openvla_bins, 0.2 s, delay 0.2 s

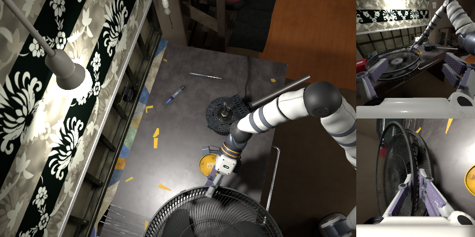R 104 236 1147, -38 86 35, 11 -33 94, 14. L 464 497 812, -62 -65 43, 78 -58 24, 120. Camera 1262, -13 -38 -92

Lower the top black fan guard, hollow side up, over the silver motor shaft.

126 123 115 128 128 128 0 128 128 128 128 128 128 255
